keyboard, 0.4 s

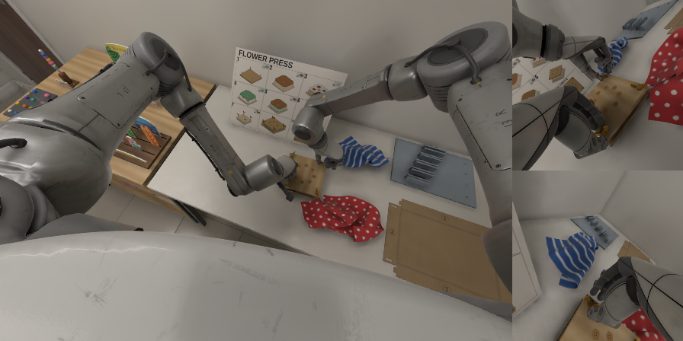R 259 678 396, 0 100 0, 97 0 -23, 19, tips 16 33 134, 26 68 136, 7 68 136, -11 43 71. L 101 677 322, 0 100 0, -63 0 -78, 19, tips 16 -33 134, 26 -69 136, 7 -68 135, -11 -43 71. Base. Camera 736, 0 88 47, 100 0 0

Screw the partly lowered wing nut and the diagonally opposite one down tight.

R> a1 f4 w1 e2 x16 thumb 2 6 0 index 0 -8 0 middle 0 -8 0 L> d1 f3 w1 e1 x13 thumb 0 -5 1 index 0 9 0 middle 0 8 1
